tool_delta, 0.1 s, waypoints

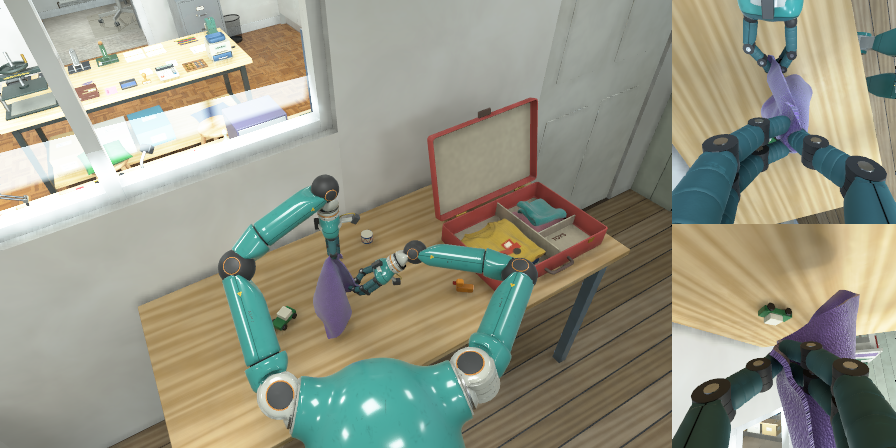R -40 1157 972, -82 57 -4, 6 2 -100, 0, tips 0 -7 146, 12 4 146, -12 6 147. L -91 959 940, 0 100 1, 7 1 -100, 0, tips 0 12 145, 12 -2 147, -12 -2 146. Base. Camera 1334, -6 67 74, 100 9 0

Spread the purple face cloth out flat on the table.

R504501457501516501500t500531480i500477486m500475486 L493496501499513501500t500471482i500525485m500521487 B500500500
